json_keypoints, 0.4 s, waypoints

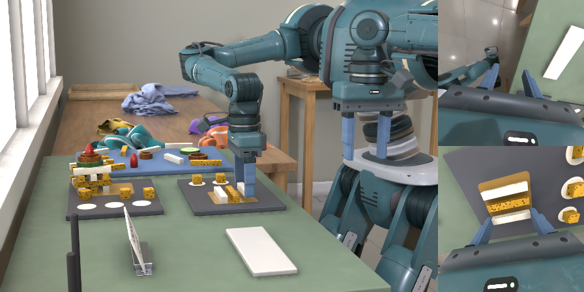R 384 26 34, -1 1 -100, -26 -97 -1, 77. L 309 316 157, 0 0 -100, 97 -25 0, 50. Base. Camera 999 1126 382, -44 -87 -20, -89 45 0
{"right": {"points": [385.6, 24.3, 154.4, 396.5, 72.5, 34.8, 371.3, -21.0, 34.0]}, "left": {"points": [309.0, 315.9, 277.2, 342.4, 307.1, 157.1, 274.8, 324.9, 157.3]}, "base": [0.0, 0.0, 0.000]}

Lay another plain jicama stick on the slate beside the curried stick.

{"right": {"points": [385.2, 24.2, 147.6, 396.7, 71.2, 28.0, 371.1, -20.4, 27.3]}, "left": {"points": [310.0, 316.2, 277.3, 342.7, 307.3, 157.0, 275.0, 324.7, 157.6]}, "base": [0.3, -0.3, 0.000]}
